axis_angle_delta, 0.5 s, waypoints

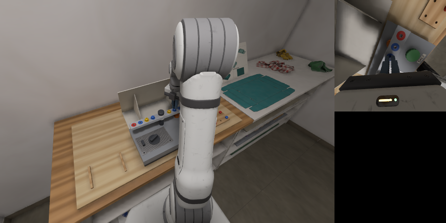R 470 -198 162, 1 1 -100, -86 -51 -1, 5. Base. Camera -3 110 659, 64 -35 -69, -48 -88 0

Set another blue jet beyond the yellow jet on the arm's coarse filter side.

position: 0.0 0.1 2.0; rotation: -0.98 -0.17 -0.04 1.4; gripper: 0.8
